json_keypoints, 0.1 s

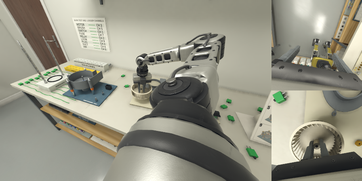R 250 -571 85, 0 0 -100, -86 -51 0, 20. L 299 164 443, 0 0 -100, 0 -100 0, 110. Base. Head -66 38. Camera 74 -79 488, 32 -72 -61, -91 -41 0
{"right": {"points": [250.0, -570.6, 204.6, 267.2, -560.5, 84.6, 233.1, -580.8, 84.5]}, "left": {"points": [298.6, 164.6, 562.5, 298.8, 99.5, 442.6, 298.7, 229.5, 442.5]}, "base": [0.0, 0.0, 0.000], "head": [-1.153, 0.662]}

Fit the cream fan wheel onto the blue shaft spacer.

{"right": {"points": [288.3, -551.8, 239.4, 296.8, -546.6, 119.4, 279.6, -556.9, 119.4]}, "left": {"points": [299.4, 164.5, 562.3, 299.5, 99.4, 442.4, 299.4, 229.4, 442.2]}, "base": [0.2, 0.0, 0.000], "head": [-1.152, 0.662]}
